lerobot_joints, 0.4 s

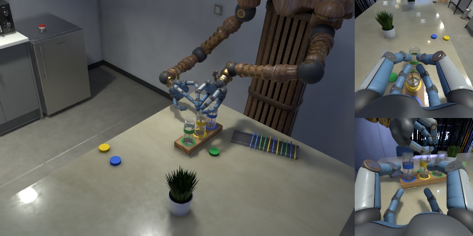R joints 84 37 -92 96 125 -62 49, 644 -175 129, 28 96 0, 68 -20 -70, 97, tips 0 -58 179, 59 0 179, 0 58 179, -59 -1 179. L joints 21 89 -111 115 16 -89 -115, 771 -18 212, 90 3 -43, 32 -69 64, 26, tips 0 23 179, 22 0 179, 0 -23 179, -22 0 178. Torso joints 517. Base. Camera 1910 758 1123, -63 -51 -58, -66 75 6
{"right_j1.pos": 84.1, "right_j2.pos": 36.7, "right_j3.pos": -92.0, "right_j4.pos": 96.4, "right_j5.pos": 124.9, "right_j6.pos": -62.2, "right_j7.pos": 48.7, "right_grip.pos": 50, "right_thumb_x.pos": 0.0, "right_thumb_y.pos": -58.5, "right_thumb_z.pos": 178.8, "right_index_x.pos": 58.8, "right_index_y.pos": 0.0, "right_index_z.pos": 178.7, "right_middle_x.pos": 0.3, "right_middle_y.pos": 58.4, "right_middle_z.pos": 179.0, "right_ring_x.pos": -58.7, "right_ring_y.pos": -0.5, "right_ring_z.pos": 178.8, "left_j1.pos": 21.4, "left_j2.pos": 89.0, "left_j3.pos": -110.9, "left_j4.pos": 115.5, "left_j5.pos": 15.7, "left_j6.pos": -88.9, "left_j7.pos": -114.8, "left_grip.pos": 13, "left_thumb_x.pos": 0.0, "left_thumb_y.pos": 22.6, "left_thumb_z.pos": 178.7, "left_index_x.pos": 22.3, "left_index_y.pos": -0.1, "left_index_z.pos": 178.8, "left_middle_x.pos": 0.3, "left_middle_y.pos": -22.9, "left_middle_z.pos": 178.9, "left_ring_x.pos": -22.3, "left_ring_y.pos": 0.3, "left_ring_z.pos": 178.4, "t1.pos": 517.4, "forward.pos": 0.0, "left.pos": 0.0, "turn_left.pos": 0.0}

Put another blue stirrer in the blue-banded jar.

{"right_j1.pos": 84.1, "right_j2.pos": 36.7, "right_j3.pos": -92.0, "right_j4.pos": 96.4, "right_j5.pos": 124.9, "right_j6.pos": -62.2, "right_j7.pos": 48.7, "right_grip.pos": 50, "right_thumb_x.pos": 0.0, "right_thumb_y.pos": -59.0, "right_thumb_z.pos": 178.2, "right_index_x.pos": 58.7, "right_index_y.pos": 0.5, "right_index_z.pos": 177.9, "right_middle_x.pos": 0.4, "right_middle_y.pos": 59.1, "right_middle_z.pos": 179.1, "right_ring_x.pos": -58.6, "right_ring_y.pos": -0.4, "right_ring_z.pos": 178.9, "left_j1.pos": 21.4, "left_j2.pos": 89.0, "left_j3.pos": -110.9, "left_j4.pos": 115.5, "left_j5.pos": 15.7, "left_j6.pos": -88.9, "left_j7.pos": -114.8, "left_grip.pos": 15, "left_thumb_x.pos": 0.0, "left_thumb_y.pos": 24.7, "left_thumb_z.pos": 178.7, "left_index_x.pos": 24.7, "left_index_y.pos": -0.1, "left_index_z.pos": 178.8, "left_middle_x.pos": 0.3, "left_middle_y.pos": -24.9, "left_middle_z.pos": 178.9, "left_ring_x.pos": -24.3, "left_ring_y.pos": 0.3, "left_ring_z.pos": 178.4, "t1.pos": 517.4, "forward.pos": 0.0, "left.pos": 0.0, "turn_left.pos": 0.0}
